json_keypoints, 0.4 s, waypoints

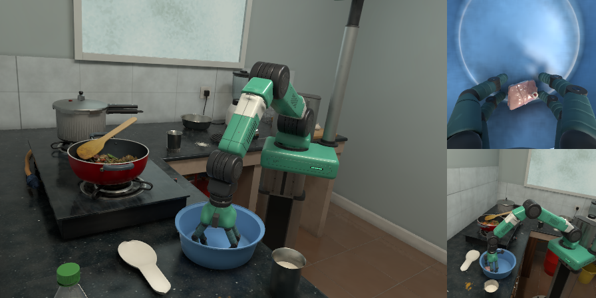R 608 -171 25, 0 0 -100, 0 100 0, 51, tips 18 -30 147, 18 37 147, -18 38 148, -18 -38 148. Camera 1416 -43 590, -94 -16 -31, -20 97 11
{"arm": {"points": [607.6, -171.0, 145.4, 607.7, -206.8, 25.5, 607.6, -135.9, 25.3], "thumb": [18.4, -30.3, 146.9], "index": [18.4, 36.6, 146.7], "middle": [-18.4, 37.8, 148.1], "ring": [-18.4, -37.8, 148.1]}}

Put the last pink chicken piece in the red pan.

{"arm": {"points": [607.7, -171.1, 145.4, 607.7, -196.9, 25.5, 607.6, -145.9, 25.4], "thumb": [18.4, -20.5, 146.9], "index": [18.4, 26.3, 147.1], "middle": [-18.4, 27.0, 148.0], "ring": [-18.4, -26.7, 148.0]}}
